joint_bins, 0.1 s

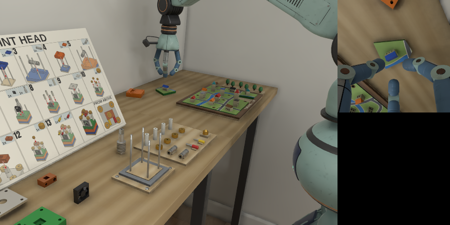R joints 18 50 59 3 63 47, 604 -196 81, 0 1 -100, 41 -91 -1, 31, tips 0 -24 147, 21 12 146, -21 12 146. Torso joints 269. Base. Camera 10 850 380, 45 -82 -36, -86 -50 7

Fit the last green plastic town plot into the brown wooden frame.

128 132 128 128 124 128 57 128 128 128 128 128 128 128 128 128 128 128 128 128
